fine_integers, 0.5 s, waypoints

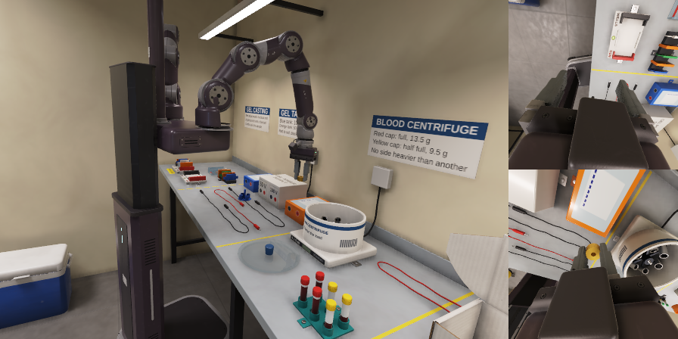R 391 -317 192, 0 2 -100, 36 -93 -1, 26. L 192 433 296, 0 -1 -100, 94 -34 0, 94. Base. Camera -461 -993 464, 65 73 -23, 76 -65 5
39063,-31695,19177,-30729,-5791,-85,2560,19233,43349,29566,25661,18056,-110,9400,0,0,0

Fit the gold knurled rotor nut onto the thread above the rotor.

33256,-50423,16115,-31408,818,-50,0,19219,43311,29585,25665,18059,-112,9400,-23,-6,0
